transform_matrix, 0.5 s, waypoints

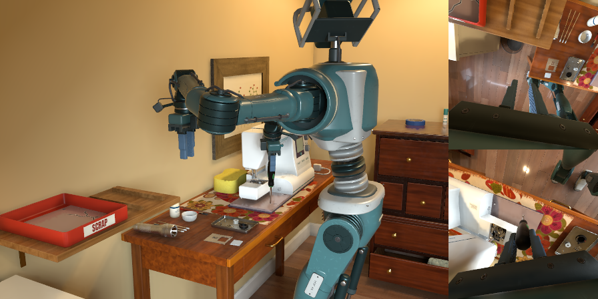R 312 -181 947, 12 -24 -96, -52 81 -26, 25. L 358 328 1095, 1 -1 -100, 1 -100 1, 24. Base. Camera -365 1397 1382, 48 -85 -21, -87 -49 -2
right matrix: -0.848 -0.518 0.117 0.312 -0.530 0.814 -0.238 -0.181 0.028 -0.264 -0.964 0.947; gripper: 0.025
left matrix: 1.000 0.006 0.006 0.358 0.006 -1.000 -0.005 0.328 0.006 0.005 -1.000 1.095; gripper: 0.024
base: 0.000 0.000 0.000

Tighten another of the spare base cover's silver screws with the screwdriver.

right matrix: -0.843 0.525 0.114 0.311 0.491 0.839 -0.235 -0.180 -0.219 -0.143 -0.965 0.943; gripper: 0.000
left matrix: 1.000 0.006 0.006 0.358 0.006 -1.000 -0.005 0.327 0.006 0.005 -1.000 1.095; gripper: 0.025
